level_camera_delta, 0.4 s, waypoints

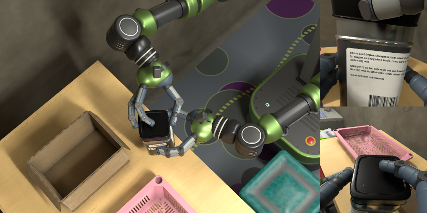R -120 1079 454, 3 35 -94, -96 -25 -12, 56, tips 0 -38 144, 12 16 142, -12 53 146. L -123 1161 450, -98 -1 -19, -19 0 98, 67, tips 0 41 145, 12 -43 147, -12 -43 146. Camera 2421, -9 91 41, 99 10 0

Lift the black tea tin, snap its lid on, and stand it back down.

R499506498512500490485t500528493i500500500m500458493 L500500501500500500485t500468492i500527495m500527495
